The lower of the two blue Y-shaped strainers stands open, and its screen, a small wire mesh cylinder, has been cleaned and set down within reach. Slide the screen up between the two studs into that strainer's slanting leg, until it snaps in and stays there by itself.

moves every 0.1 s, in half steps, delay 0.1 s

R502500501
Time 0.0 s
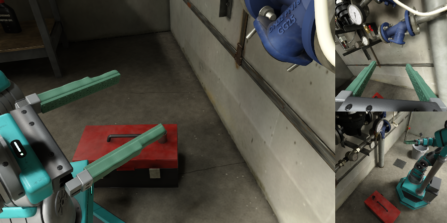C539 R490548314572507569561543433080e398513295

R507504503497496503500
R517508507491490505500
R526516515486486509500
R535526527480480513500
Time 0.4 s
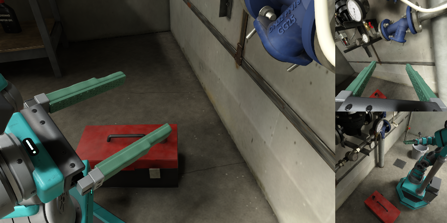C539 R493549315567512573563541434080e400511293

R536536538477476515500
R535540546478476513500
R532544556476478512500
R528552565476478512500
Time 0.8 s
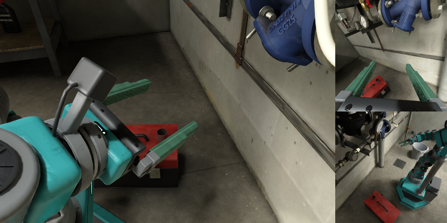C539 R500557324551532580571537440080e416505290

R524558574476478512500
R519562581475478509500
R513562587477478508500
R509564585478480506500
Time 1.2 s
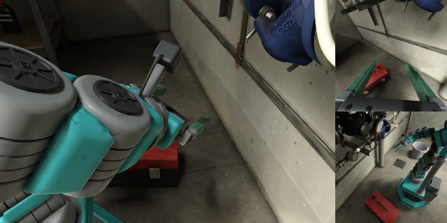C539 R505570341533550580578533447080e432501297

R503564585480482507500
R501564584481486505500
R496564585481486503500
R495564584481486503500
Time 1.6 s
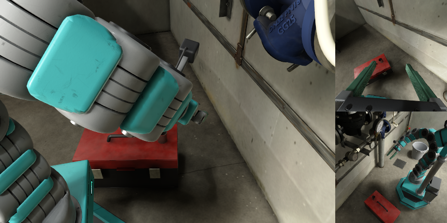C539 R506585360519563575584529454080e445502307

R493562583482488502500
R489564582483490500500
R484564582485492500500
R483566581485492500500
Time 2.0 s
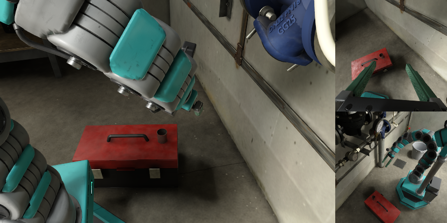C539 R505599379511573567588524459080e454504319

R482566579485492500500
R480564578485492500500
R478566577484494498500
R476568577486496499480
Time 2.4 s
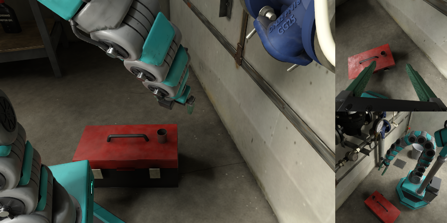C539 R501613398505581559591521463080e463509335

R472566575486496497500
R473568573486496497500
R470570570484498496500
R467570567485498494500
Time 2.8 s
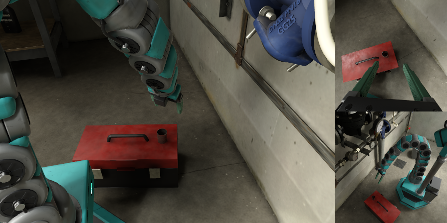C539 R495629415504587549592515465061e468515355

R467574562485500494500
R466576559485502494500
R469570550486504492500
R474556537488504493500
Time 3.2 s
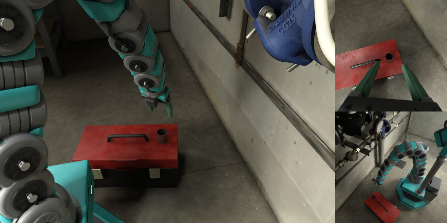C539 R488646430508592538593507464060e466525379

R482544523491504494500
R489534513493506495500
R491520505
R496508500
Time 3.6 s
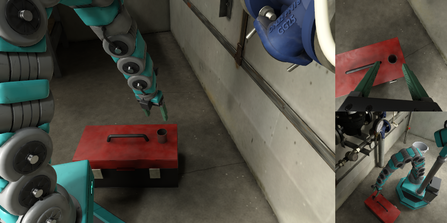C539 R484655435512594531592501461060e458533394

hold
hold
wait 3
R499498497
hold
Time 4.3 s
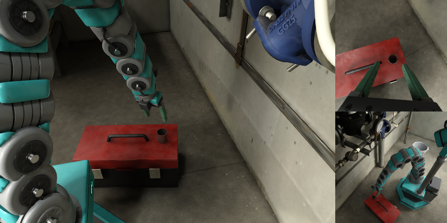C539 R484655435513594531592501461060e458533394

hold
R502500501
R507514505
R510532508
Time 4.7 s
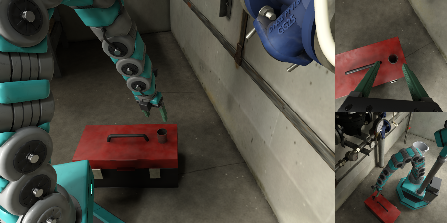C539 R484655435513594531592501461060e458533394

R513544511499500497500
R514548512
R512548509
R509540506
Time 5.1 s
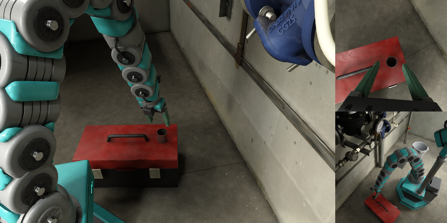C539 R486665437513594530592500461060e468541398

R503526503
R504518501
R501510503
R500502500
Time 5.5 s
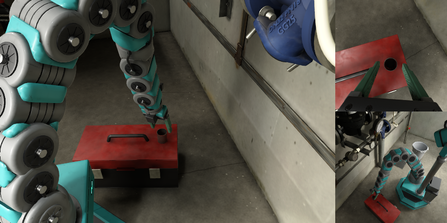C539 R488672438513594530592500461060e478548396

hold
hold
hold
hold
R499508502
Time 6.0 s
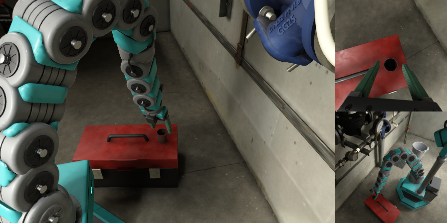C539 R488673438513594531592500461060e478549396

R499518502
R500516500
R500506500502500501500
R499500502
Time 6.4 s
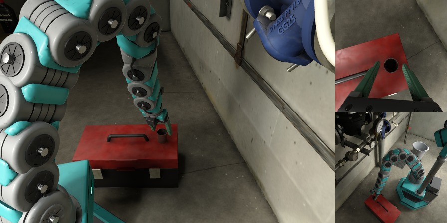C539 R488676438513594530592500461060e481553396

hold
hold
R501498498501500498460
R501498498501500498460
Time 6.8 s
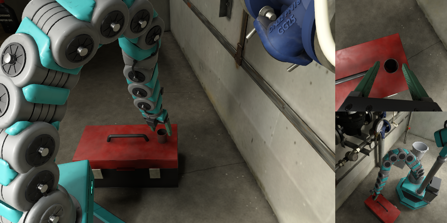C539 R488677439513594531592500461060e482553395

R500498500500500500460
hold
R500498500500500500460
R501498498500500500460
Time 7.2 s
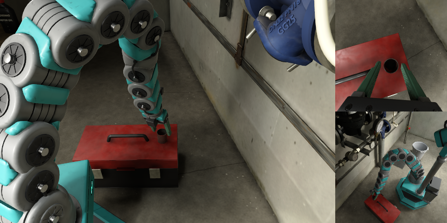C539 R488677439513594531592500461049e482553395

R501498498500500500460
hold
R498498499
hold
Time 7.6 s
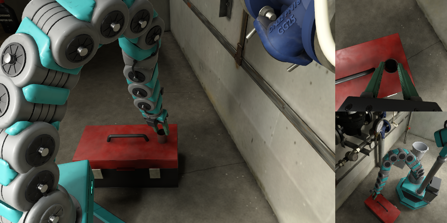C539 R488677439513594531592500461036e482553395

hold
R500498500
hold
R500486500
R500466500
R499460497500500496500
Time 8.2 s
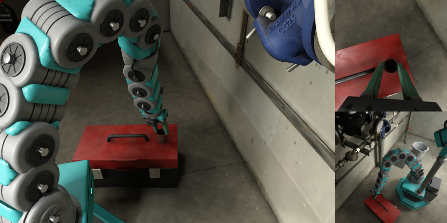C539 R488676439513594531592500461036e481552395

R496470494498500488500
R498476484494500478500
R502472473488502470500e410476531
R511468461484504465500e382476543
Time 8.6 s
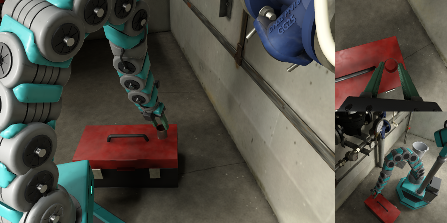C539 R487668437522593529592491461037e473545396

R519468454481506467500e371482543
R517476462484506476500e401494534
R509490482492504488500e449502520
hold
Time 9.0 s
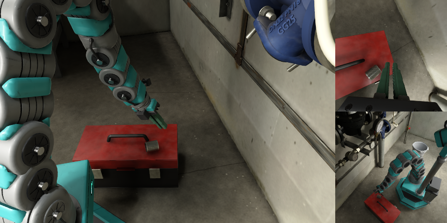C539 R490662429542589518586467461003e451541402

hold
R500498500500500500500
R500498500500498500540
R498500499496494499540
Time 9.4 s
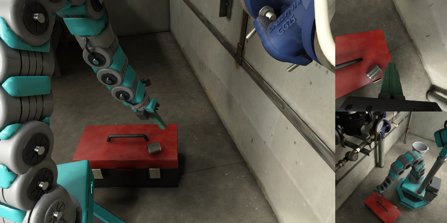C539 R491662429544588517585465460000e449541403

R496500499493486497540
R493500501488478497540e486502507
R493500501484472496540e496502505
R494500500483470495540
